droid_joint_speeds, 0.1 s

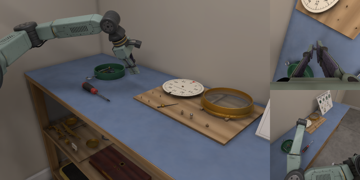R joints -54 96 80 107 102 80 6, 810 -5 90, 44 -3 -90, -78 -50 -37, 10. Torso joints 619. Base. Camera 201 -767 444, 56 71 -42, 77 -63 -3

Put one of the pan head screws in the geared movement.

[-0.01, 0.12, 0.07, -0.84, -0.57, 0.47, 0.85, 0.95, 0.000, 0.000, 0.000, 0.00]
